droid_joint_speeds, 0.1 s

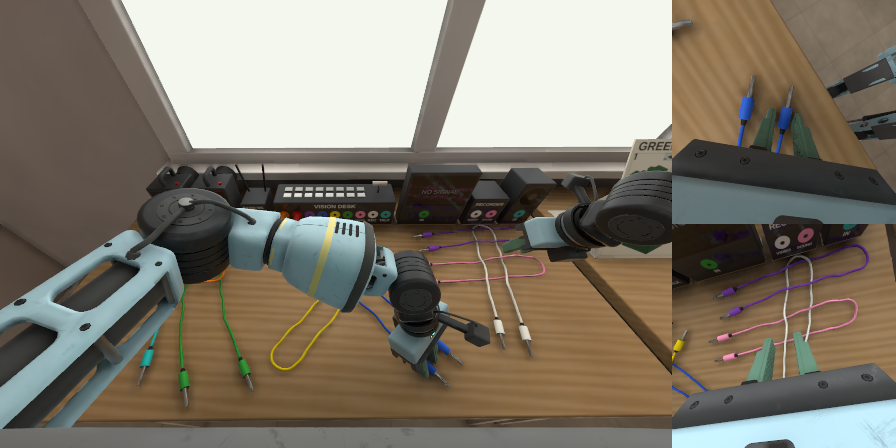R joints 121 79 -98 121 72 -68 46, 489 -384 126, 42 1 -91, 1 -100 -1, 27. L joints 109 -6 -105 92 100 -57 -43, 301 -172 15, -30 -29 -91, -70 72 0, 23. Torso joints 416. Base. Head 0 46. Camera 190 0 504, 70 0 -72, 0 -100 0

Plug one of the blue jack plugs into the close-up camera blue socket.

[0.00, 0.00, 0.00, 0.00, 0.00, 0.00, 0.00, 0.75, 0.00, 0.01, 0.00, 0.01, 0.00, 0.00, -0.01, 1.00, 0.000, 0.000, 0.000, 0.00, 0.00, 0.00]
